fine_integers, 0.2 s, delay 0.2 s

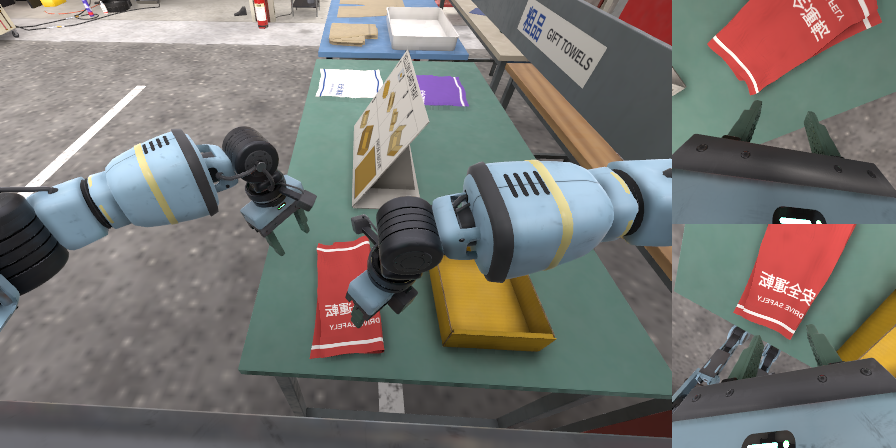R 383 -47 917, 6 10 -99, 69 -72 -4, 61. L 530 114 912, 0 -20 -98, -77 63 -13, 60. Base. Camera 143 4 1396, 66 3 -75, 5 -100 0
38265,-4673,91652,-28425,-11374,-1390,6079,53033,11381,91234,12850,-27600,2853,6038,0,0,0

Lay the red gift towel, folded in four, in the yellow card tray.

40639,-6357,90922,-26967,-14437,-1598,6391,51652,10002,90716,15377,-26009,2379,6338,-8,-10,-1
